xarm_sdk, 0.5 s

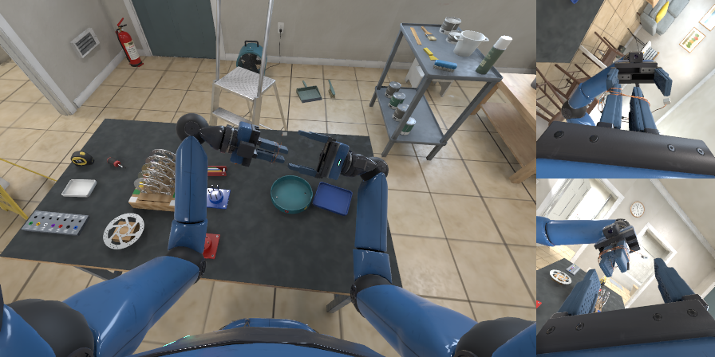R 530 -60 1187, 4 96 28, 60 -25 76, 80. L 519 -16 1184, 0 -94 -34, 43 -31 85, 16. Base. Camera 104 3 1642, 59 2 -81, 4 -100 0
right.set_servo_cartesian([530.2, -60.4, 1186.6, 70.0, -35.9, -170.4])
right.set_gripper_position(721)
left.set_servo_cartesian([518.7, -16.3, 1184.1, 112.1, 23.7, 9.3])
left.set_gripper_position(144)
base.move(0.0, 0.0, 0.0)

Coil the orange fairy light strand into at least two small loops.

right.set_servo_cartesian([522.0, -56.9, 1176.4, 68.5, -23.6, -171.1])
left.set_gripper_position(147)
base.move(0.1, 0.1, 0.0)
